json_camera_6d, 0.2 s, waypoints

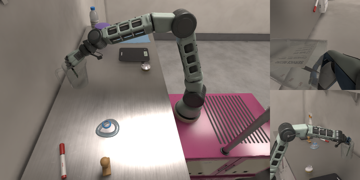R -355 -129 799, -74 26 62, -34 66 -67, 0, tips 15 29 90, 16 45 92, 5 37 55, -9 35 48, -18 35 44. Camera 619, 3 -69 -72
{"arm": {"position": [-0.355, -0.129, 0.799], "rotation": [0.582, 0.707, 0.402, -0.337, 0.659, -0.672], "gripper": 0.000, "thumb": [0.015, 0.029, 0.090], "index": [0.016, 0.045, 0.092], "middle": [0.005, 0.037, 0.055], "ring": [-0.009, 0.035, 0.048], "little": [-0.018, 0.035, 0.044]}}

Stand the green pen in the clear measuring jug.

{"arm": {"position": [-0.355, -0.129, 0.799], "rotation": [0.582, 0.707, 0.402, -0.337, 0.659, -0.673], "gripper": 0.000, "thumb": [0.015, 0.029, 0.090], "index": [0.016, 0.045, 0.091], "middle": [0.005, 0.037, 0.055], "ring": [-0.009, 0.035, 0.048], "little": [-0.018, 0.035, 0.043]}}
